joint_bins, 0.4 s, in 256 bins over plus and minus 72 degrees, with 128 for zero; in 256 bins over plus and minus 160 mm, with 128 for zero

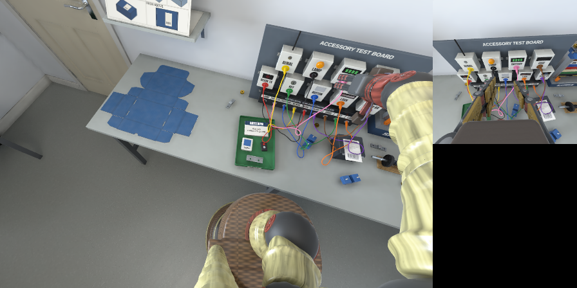R joints 32 -41 45 110 37 22 -46, 494 -216 448, 73 -19 -65, -26 -97 0, 45. Torso joints 190. Base. Camera 34 194 909, 43 2 -90, 5 -100 0

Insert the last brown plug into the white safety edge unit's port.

done
